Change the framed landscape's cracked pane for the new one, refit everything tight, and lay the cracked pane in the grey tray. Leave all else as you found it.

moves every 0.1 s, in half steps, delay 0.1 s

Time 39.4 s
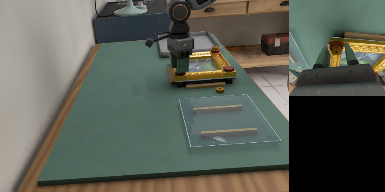C524 R526592501500600499473501596043e606514506

R500500500
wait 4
R500500500501500499492
R500502500501500499460
R499502499500500500460
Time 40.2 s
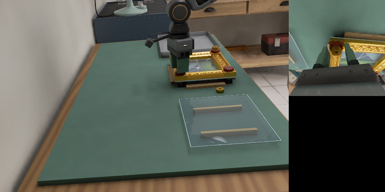C524 R526593501501600500473500596037e606514505

R500500500500500500460
R500500500500500500467
hold
hold
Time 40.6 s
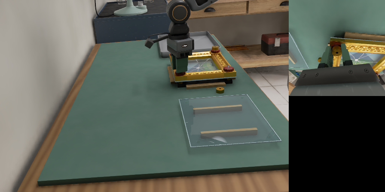C524 R526593501500600500473500596025e606514505

R501500501500492500500
R501500501500454500500
R501500501500412500500
R501500501500392500500
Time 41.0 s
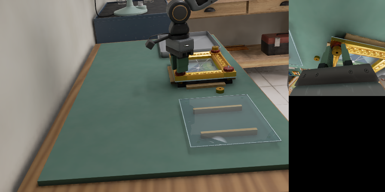C524 R526593500500600500443501582025e606514505

R501500501500388500500
R501500501500390500500
R500500503500390500500
R500500503500390500500
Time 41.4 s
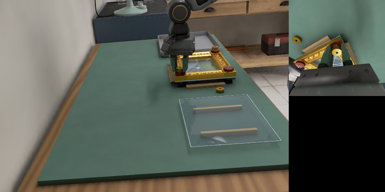C524 R526593500501600499401501512025e606514505

R499500501501390501500
R499500501501388501500
R499500501501390501500
R497500503501388501500
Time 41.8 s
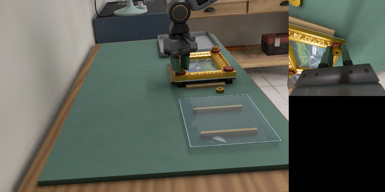C524 R526593500501600499424500435025e606514505

R497500503501388501500
R497500503501390501500
R496500501501390501500
R496500501501388501500
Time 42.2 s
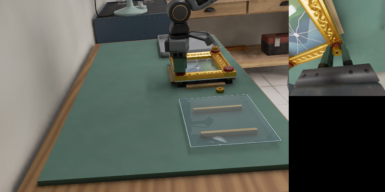C524 R526593501501600499498499400025e606514506

R496500501501390501500
R497500500501388501500
R497500500501388501500
R497500500500390503500
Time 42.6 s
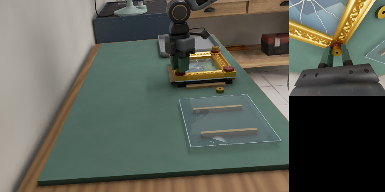C524 R526593501501600500579499439025e606514506

R497500500500390503500
R497500500501390501500
R499500499501388501500
R499502499500390500500
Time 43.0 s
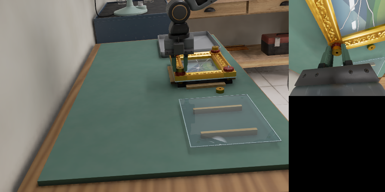C524 R526593501501600500598499518025e606514506

R499502499499390501500
R499502499499392501500
R499502499500392500500
R499502499500390500500
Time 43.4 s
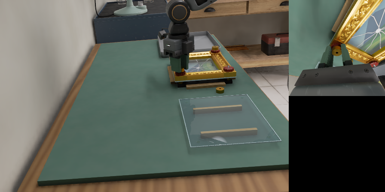C524 R526593501501600500561499579025e605514505

R500502500499398501510
R500502500499436501505
R500502500500478500500
hold
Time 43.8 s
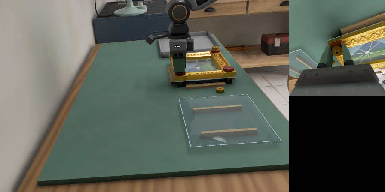C524 R526593501501600500516500599035e606514505

hold
hold
hold
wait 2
R500500500500550500500
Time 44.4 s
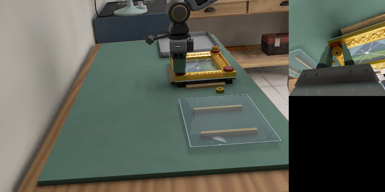C524 R526593501501600500517500599030e606514505

R500500500500600500500
R500500500500616500500
R500500500500618500500
R500500500500618500500
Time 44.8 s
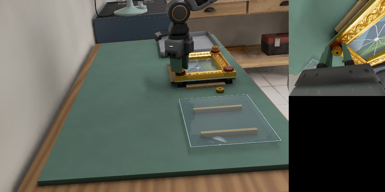C524 R526593501501600500577500564030e606514505

R500500500500618500500
R500498500500618500500
R500498500500618500500
R500500500500618500500
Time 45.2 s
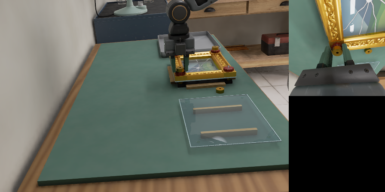C524 R526593501501600500598499480030e606514505

R500500500500616500500
R500500500499616501500
R500500500499618501500
R501500501499620499500
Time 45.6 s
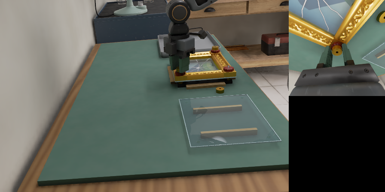C524 R526593501500600500535500406030e606514505

R501500501499618499500
R500500500500618500500
R500500500500618500500
R500500500500616500500
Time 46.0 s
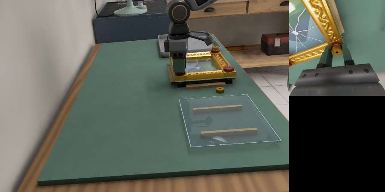C524 R526593501501600500459500409030e606514506

R500500500500618500500
R501500499500618500500
R500500500500618500500
R500500500500618500500
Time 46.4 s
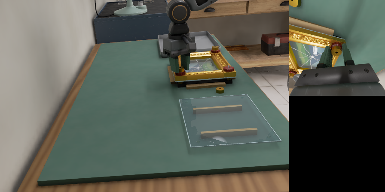C524 R526593501501600500403501476030e606514505

R500500500499618501500
R500500500499616501500
R500498500500618500500
R500500500500618500500
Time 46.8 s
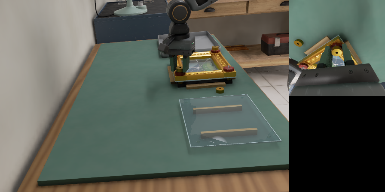C524 R526593501501600500428501569030e606514505

R500500500500608500469
R500500500500568500500
R500500500500524500500
hold
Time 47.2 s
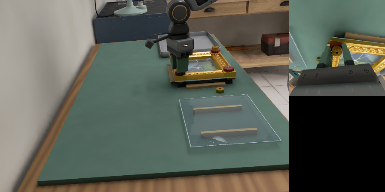C524 R526593501501600500472500596026e606514505

R500500500500492500500
R500500500500450500500
R500500500500406500500
R500500500500386500500
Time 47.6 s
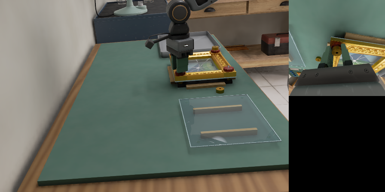C524 R526593501501600500448501585025e606514505

R500500500500384500500
R499500501500382500500
R499500501500380500500
R499500501500380500500
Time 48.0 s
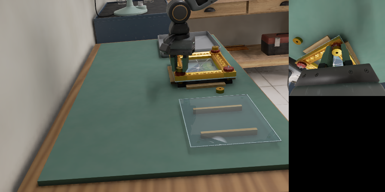C524 R526593500501600499401501514025e606514505

R499500501500382500500
R499500501501382501500
R499500501501382501500
R499500501500382500500
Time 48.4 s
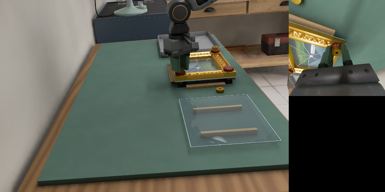C524 R526593500501600500428500431025e606514505

R499500501500384500500
R497500500500384500500
R497500500501382501500
R497500500501382501500
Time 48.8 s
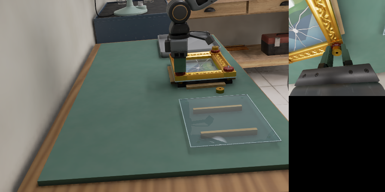C524 R526593501501600500520499402025e606514506

R497502500500382500500
R497502500500382500500
R497502500500384500500
R497502500500384500500
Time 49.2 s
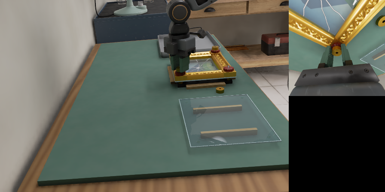C524 R526593501501600500584499445025e606514506

R499502499500382500500
R499502499500382500500
R499502499500382500500
R499502499500382500500
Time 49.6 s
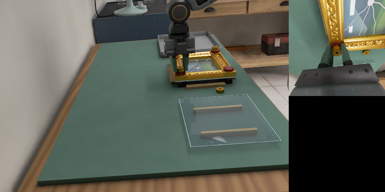C524 R526593501501600500595499530025e606514506

R499502499500380500500
R500502500500380500500
R500502500500390500510
R500502500500432500505
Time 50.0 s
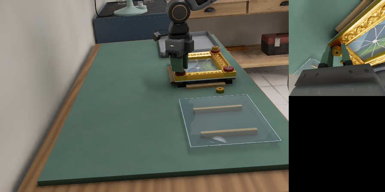C524 R526593501501600500527500596025e606514505

R500502500500476500500
hold
hold
hold
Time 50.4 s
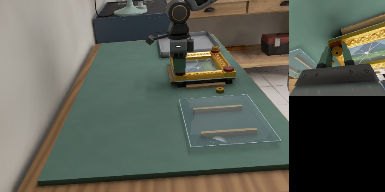C524 R526593501501600500516500599030e606514505

hold
hold
R500500500500550500500
R500500500500600500500
R500498500500616500500
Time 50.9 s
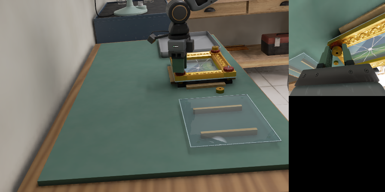C524 R526593501501600500551500586030e606514505

R500498500500618500500
R500500500500618500500
R500500500500618500500
R500500500500616500500
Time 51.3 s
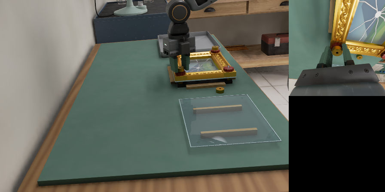C524 R526593501501600500600499502030e606514505

R500498500500618500500
R500500500500618500500
R500500500500616500500
R500500500500618500500
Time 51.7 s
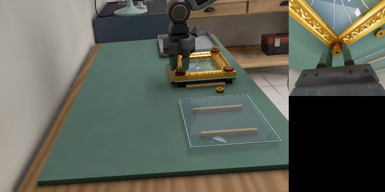C524 R526593501501600500573499432030e606514505

R500498500500620500500
R500498500499618501500
R500500500499616501500
R501500501500618500500
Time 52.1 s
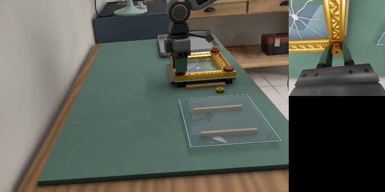C524 R526592501500600500492500400030e606514505

R500500500499618499500
R500500500500618500500
R500500500500618500500
R500498500500618500500
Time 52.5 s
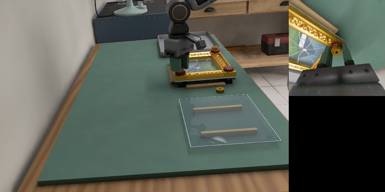C524 R526592501501600500417501444030e606514505

R500498500500618500500
R500500500500618500500
R500500500499618501500
R500500500499618501500
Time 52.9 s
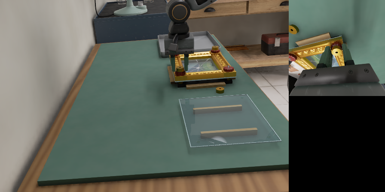C524 R526592501501600500404501530030e606514505

R501498501500620500500
R500500500500618500500
R500500500500610500469
R500500500500566500500
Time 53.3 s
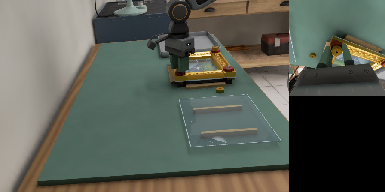C524 R526592501501600500462500593030e606514505

R500500500500524500500
hold
hold
hold
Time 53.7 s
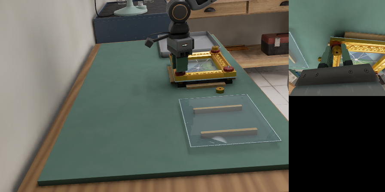C524 R526592501501600500472500596025e606514505

R500500500500492500500
R500500500500450500500
R500500500500404500500
R500500500500384500500
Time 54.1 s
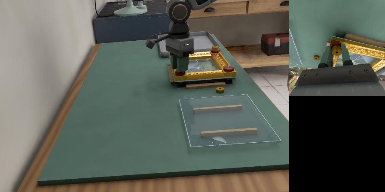C524 R526592501501600500439501579025e606514505

R500500500500382500500
R499500501500382500500
R499500501500382500500
R499500501500384500500
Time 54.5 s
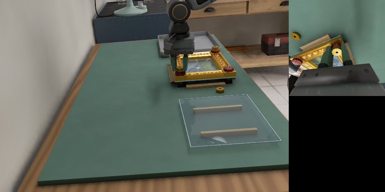C524 R526592500501600499400501501025e606514506

R499500501501384501500
R499500501501384501500
R499500501500382500500
R499500501500382500500
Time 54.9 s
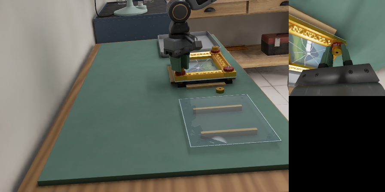C524 R526592501501600499445500417025e606514505

R499500501501382501500
R497500500501382501500
R497500500500382500500
R497500500500380500500
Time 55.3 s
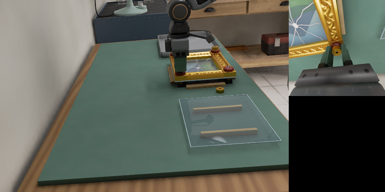C524 R526592501501600500531499405025e606514506

R497500500500380500500
R497500500500382500500
R497500500500382500500
R497500500499382501500
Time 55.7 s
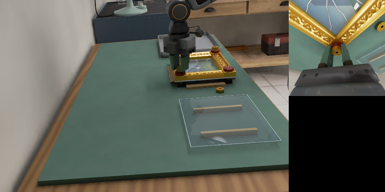C524 R526592501501600500589499454025e606514506

R499500499499382501500
R499500499501382501500
R499500499501380501500
R499500499500382500500
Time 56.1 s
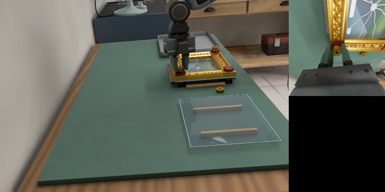C524 R526592501501600500591499542025e606514505

R499500499500382500500
R500500500499382501500
R500500500500390500510
R500500500500434500505
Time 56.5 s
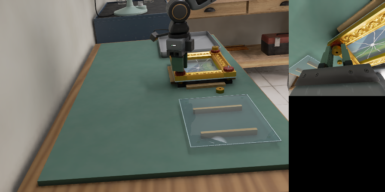C524 R526592501501600500526500597025e606514505

R500500500500478500500
R500502500500496500500
hold
R500500500
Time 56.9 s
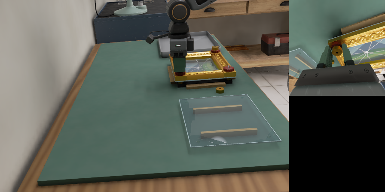C524 R526592501501600500516500599030e606514505

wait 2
R500500500500550500500
R500500500500600500500
R500500500500616500500
R500500500500618500500
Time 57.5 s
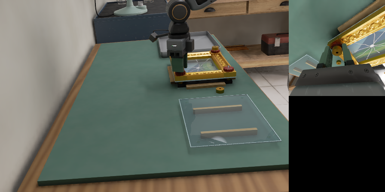C524 R526592501501600500560500580030e606514505

R500500500500618500500
R500500500500618500500
R501500501500618500500
R501500501500618500500
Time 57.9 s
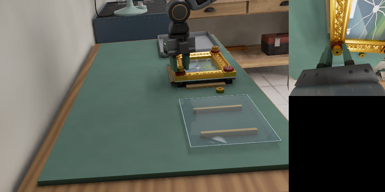C524 R526592501501600500600499504030e606514505

R500498500500620500500
R500498500500618500500
R500500500500618500500
R500500500499618501500
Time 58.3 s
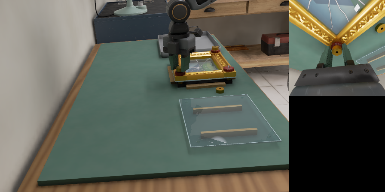C524 R526592501501600500556500417030e606514505

R500500500499618501500
R500500500499616499500
R500500500499618499500
R500500500500618500500
